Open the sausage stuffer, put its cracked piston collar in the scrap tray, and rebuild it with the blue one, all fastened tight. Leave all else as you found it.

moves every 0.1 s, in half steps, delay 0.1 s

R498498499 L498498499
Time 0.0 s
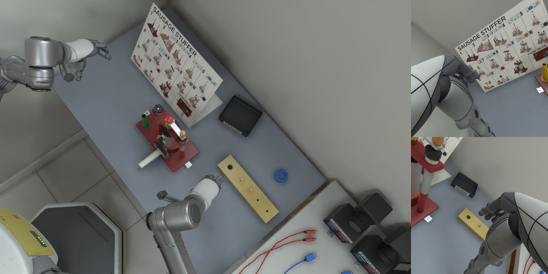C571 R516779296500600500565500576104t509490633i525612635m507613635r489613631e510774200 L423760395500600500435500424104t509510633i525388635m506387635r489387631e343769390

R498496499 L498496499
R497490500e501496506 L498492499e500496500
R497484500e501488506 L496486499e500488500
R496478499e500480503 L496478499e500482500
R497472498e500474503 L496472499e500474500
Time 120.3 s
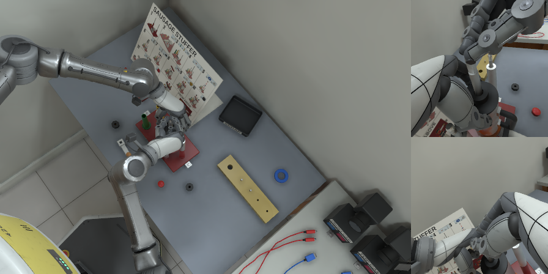C571 R489759351498550587600500503000t517539634i519552634m507547573r489544565e482761225 L489786352493591459402500518056t513486634i526414636m507414635r489456566e388707369

Rt500504499 L500494497t505450484r500499497
Rt500504499 L500486497t505450483r500499497
Rt500504499 L500476497t505450483
Rt500504499 L500468497t505450483r500499498
Rt500504499 L499462498t505450483e499474511
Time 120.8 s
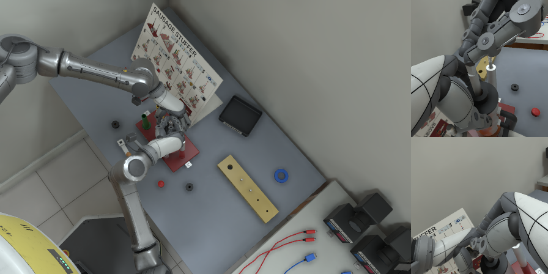C571 R490759351498550587600500503000t517539634i519552634m507547573r489544565e482762225 L489784352493591459402500518056t513486634i525414635m506414635r489454561e387705369

Rt500504499 L500456497t504450483r500499499e501476510
Rt500504499 L502458499t504450483e502480509
Rt500504499 L499464498t504450483
Rt500504499 L499470498t504450483
Rt500504499 L502470499t504450483
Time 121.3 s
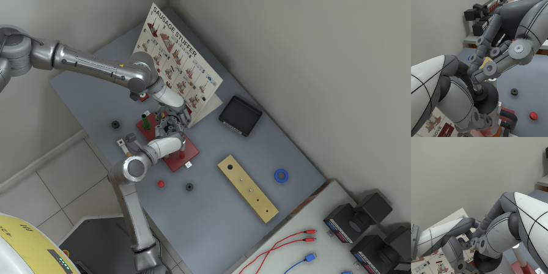C571 R489759351498550587600500503000t517539634i519552634m507547573r489544565e482762225 L488776352493591459402500518056t513486634i525414635m506414635r489453560e386700372

Rt500504499 L502474499t504450483
Rt500504499 L500482497t504450483
Rt500504499 Lt504450483
Rt500504499 Lt504450483
Rt500504499 Lt503450483
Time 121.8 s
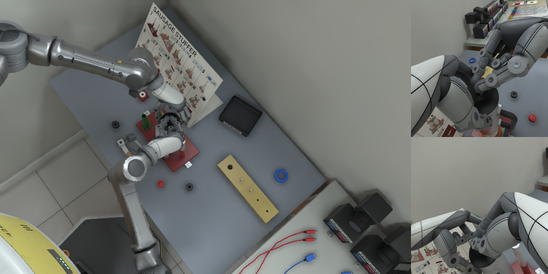C571 R490759351498550587600500503000t517539634i519552634m507547573r489544565e482762225 L489771353493591459402500518056t513486634i525415635m506414635r489453560e385698373

R502500496t500504499 L500500497t504449483
R501498486t500502500i500502501m500500502r500500502 L500512497t504449483
R502496477t499498500i498510502m500500505r500499504 L500524497t503449483
R503500476499494498500t499495501i498514502m500500506r500499506 L499532496t503449482
R505504478497484500500i498512501m500500505 L499538496t503449482
R507508486497476500500e553492473 L499534496t503449482
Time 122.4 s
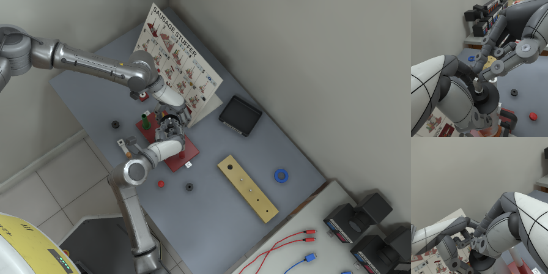C571 R490759348497550586600500504000t516538634i517560635m507547578r489543569e483762222 L489777353493591459402500518056t513486634i525414635m506414635r489453560e386701371

R509508495496470498500 L500524497t503449482
R510506499496466498500 L502518499t503449482
R509506498496464498500 L497522497t503449483
R508504501496464498500 L496528495t503449483
R510506502496466498500e583466492 L496530495t503449483
